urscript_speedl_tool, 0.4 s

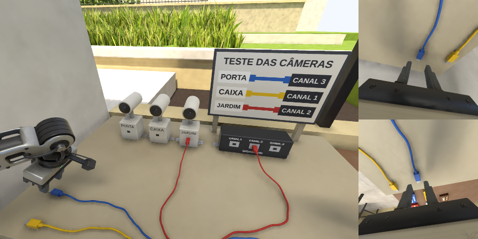R 510 386 155, 38 92 -6, 16 0 99, 29. L -374 386 302, -47 88 9, -17 1 -98, 35. Base. Camera 443, 0 50 86, 100 0 0

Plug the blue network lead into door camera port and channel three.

speedl(in_tool([0.024, 0.003, 0.063, 0.01, 0.00, 0.02]), a=5) # right
rq_move(191) # right
speedl(in_tool([0.038, 0.001, 0.057, 0.08, 0.00, 0.17]), a=5) # left
rq_move(191) # left
set_base([0.000, 0.000, 0.000])
